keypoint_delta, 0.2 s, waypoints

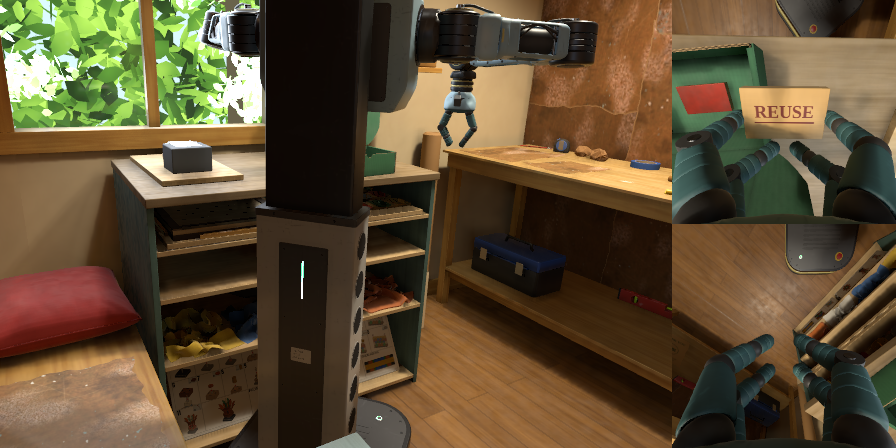R 342 179 1408, 0 100 -1, -95 0 31, 19, tips 19 -18 131, 19 18 131, -19 18 131, -19 -18 131. L -55 208 1599, -1 100 -1, -86 -1 -51, 78, tips 19 47 131, 19 -47 131, -19 -12 127, -19 14 127. Base. Camera 1180, 1 29 96, 100 -4 0

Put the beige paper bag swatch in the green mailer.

R501500500503501498495500501t500500500i500501500m500500500r500499500 L571505544519502505488499497t500488500i500520499m500500500r500500500 B500500500
